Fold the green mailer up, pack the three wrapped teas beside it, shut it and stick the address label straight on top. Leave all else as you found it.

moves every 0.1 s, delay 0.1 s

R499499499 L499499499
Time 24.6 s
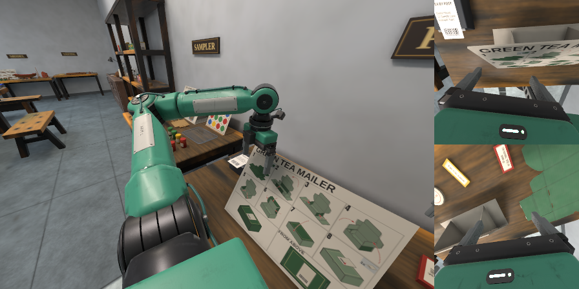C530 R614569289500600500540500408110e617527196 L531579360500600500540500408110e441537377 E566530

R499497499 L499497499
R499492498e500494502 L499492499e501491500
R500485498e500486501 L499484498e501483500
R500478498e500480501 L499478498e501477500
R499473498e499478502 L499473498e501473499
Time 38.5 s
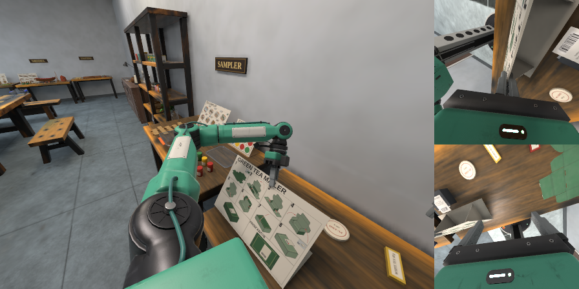C530 R614569288500600500540500408110e617527195 L553611363482582446572549550003e469567386 E566530

hold
hold
L499496500
L502485507
L504472515e508492501
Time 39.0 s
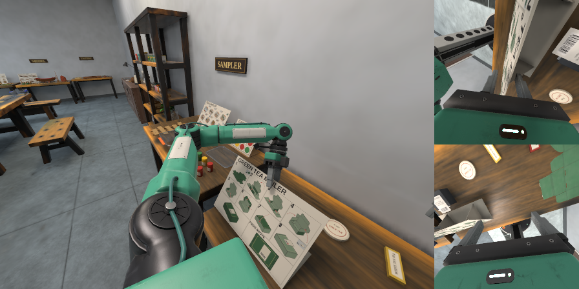C530 R614569288500600500540500408110e617527195 L553611363481582446572549550040e470567386 E566530

L503465517
L498466513
L484475500
L472484488
L469490483
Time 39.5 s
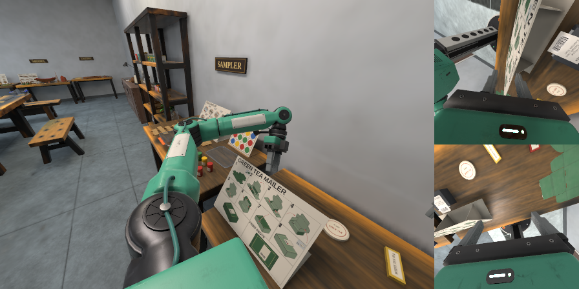C530 R613569288500600500540500408110e617527195 L550597369481582446571549550040e470563386 E566530

L476492485
L487495491500500500500
hold
hold
hold
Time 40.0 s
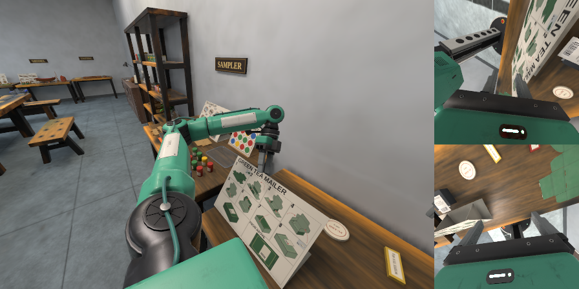C530 R614569288500600500540500408110e617527195 L542595364482582446572549550040e460562385 E566530

hold
B497495503
B493486509
B487475516
B482465522
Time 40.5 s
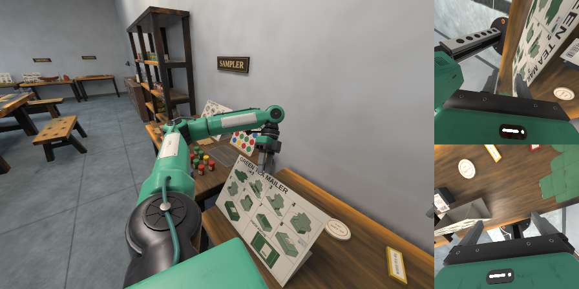C530 R613569288500600500540499408110e617527194 L542595364482582445572549550040e461562385 E566530

B478456527
B475449532
B473444535
B471440537
B470438539
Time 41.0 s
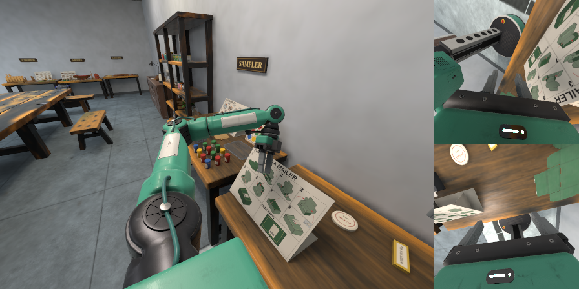C530 R614569288500600500540500408110e618527196 L542595364482582446572549550040e463562388 E566530

B470438539
B471441537
B473444535
B476451531
B479458526
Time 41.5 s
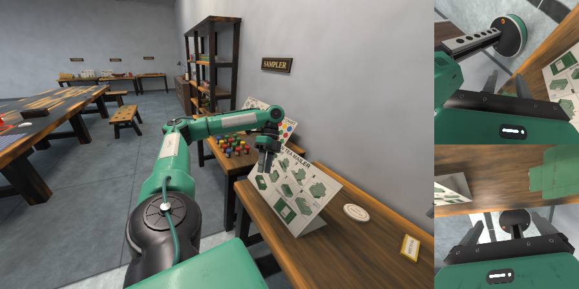C529 R614569289500600500539500408110e618527197 L543594365482582446572549550040e463562389 E566530

B484468520
B489477514
B494488508
hold
hold
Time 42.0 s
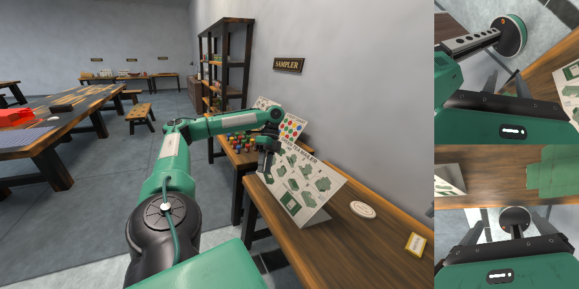C529 R614569289500600500540500408110e617527197 L543595365482582446572549550040e461562386 E566530

hold
hold
hold
hold
hold
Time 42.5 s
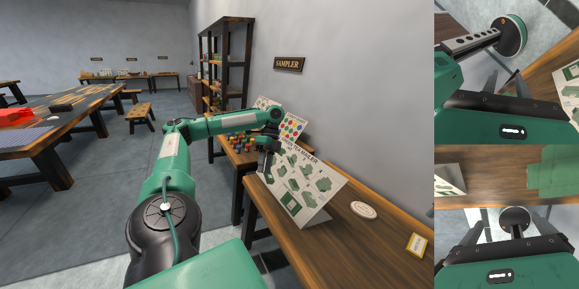C529 R614569288500600500540500408110e618527195 L542595364482582446572549550040e460562385 E566530

hold
hold
hold
E498501
E485504
E460510
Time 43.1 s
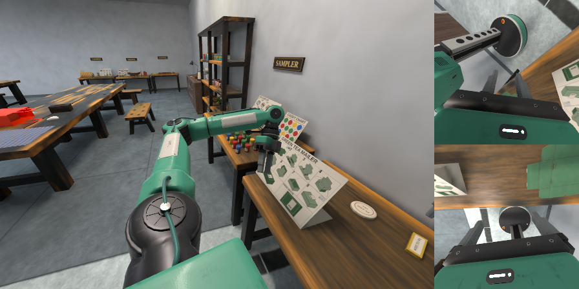C530 R614569289500600500540500408110e617527195 L542595364482582446572549550040e460562385 E566530

E429517
E397525
E370532
E350537
E337540
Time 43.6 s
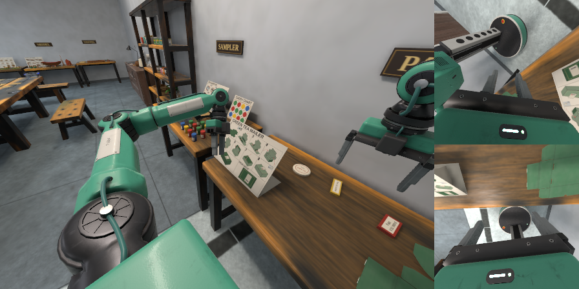C535 R583567327500600500570500429110e621525242 L489593372503582443548549573040e405560361 E545535

E333541
E338540
E352536
E374531
E403524
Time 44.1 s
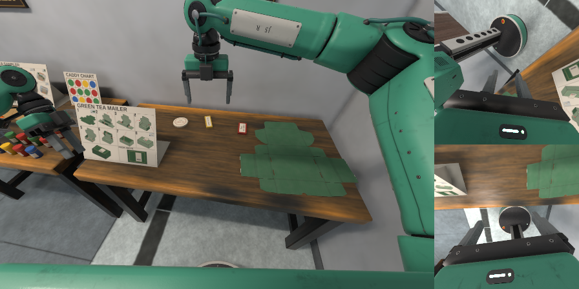C547 R481563361500600500600500506110e570521332 L385589320545582464478549584040e338556250 E497547

E436516
hold
hold
hold
hold
